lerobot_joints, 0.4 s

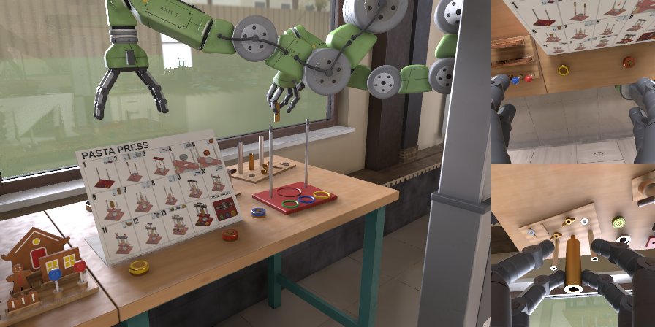R joints -28 2 70 51 120 130 74, 573 6 300, 37 -6 -93, 13 99 -1, 38, tips 18 -27 147, 18 27 147, -18 15 144, -18 -15 145. L joints 50 37 66 13 66 -155 96, 431 621 376, 0 0 -100, -17 -99 0, 126, tips 18 74 147, 18 -74 147, -18 -74 147, -18 74 147. Torso joints 824. Base. Camera -450 981 509, 75 -60 -28, -63 -78 -2
{"right_j1.pos": -28.4, "right_j2.pos": 1.6, "right_j3.pos": 69.6, "right_j4.pos": 50.6, "right_j5.pos": 119.6, "right_j6.pos": 130.0, "right_j7.pos": 73.7, "right_grip.pos": 30, "right_thumb_x.pos": 18.4, "right_thumb_y.pos": -26.7, "right_thumb_z.pos": 146.7, "right_index_x.pos": 18.4, "right_index_y.pos": 27.0, "right_index_z.pos": 146.8, "right_middle_x.pos": -18.4, "right_middle_y.pos": 15.1, "right_middle_z.pos": 144.5, "right_ring_x.pos": -18.4, "right_ring_y.pos": -15.4, "right_ring_z.pos": 144.6, "left_j1.pos": 50.4, "left_j2.pos": 37.1, "left_j3.pos": 65.9, "left_j4.pos": 12.6, "left_j5.pos": 66.3, "left_j6.pos": -155.1, "left_j7.pos": 96.1, "left_grip.pos": 100, "left_thumb_x.pos": 18.4, "left_thumb_y.pos": 74.0, "left_thumb_z.pos": 146.6, "left_index_x.pos": 18.4, "left_index_y.pos": -74.1, "left_index_z.pos": 146.5, "left_middle_x.pos": -18.4, "left_middle_y.pos": -74.1, "left_middle_z.pos": 146.5, "left_ring_x.pos": -18.4, "left_ring_y.pos": 74.0, "left_ring_z.pos": 146.6, "t1.pos": 824.5, "forward.pos": 0.0, "left.pos": 0.0, "turn_left.pos": 0.0}

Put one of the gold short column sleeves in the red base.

{"right_j1.pos": -45.2, "right_j2.pos": 4.7, "right_j3.pos": 75.1, "right_j4.pos": 43.9, "right_j5.pos": 101.2, "right_j6.pos": 145.1, "right_j7.pos": 83.6, "right_grip.pos": 30, "right_thumb_x.pos": 18.4, "right_thumb_y.pos": -26.7, "right_thumb_z.pos": 146.7, "right_index_x.pos": 18.4, "right_index_y.pos": 27.3, "right_index_z.pos": 147.1, "right_middle_x.pos": -18.4, "right_middle_y.pos": -0.8, "right_middle_z.pos": 137.8, "right_ring_x.pos": -18.4, "right_ring_y.pos": 0.8, "right_ring_z.pos": 137.9, "left_j1.pos": 50.3, "left_j2.pos": 36.9, "left_j3.pos": 66.2, "left_j4.pos": 12.5, "left_j5.pos": 66.3, "left_j6.pos": -155.1, "left_j7.pos": 96.2, "left_grip.pos": 100, "left_thumb_x.pos": 18.4, "left_thumb_y.pos": 74.0, "left_thumb_z.pos": 146.6, "left_index_x.pos": 18.4, "left_index_y.pos": -74.1, "left_index_z.pos": 146.5, "left_middle_x.pos": -18.4, "left_middle_y.pos": -74.1, "left_middle_z.pos": 146.5, "left_ring_x.pos": -18.4, "left_ring_y.pos": 74.0, "left_ring_z.pos": 146.6, "t1.pos": 824.5, "forward.pos": 0.2, "left.pos": 0.1, "turn_left.pos": 0.0}
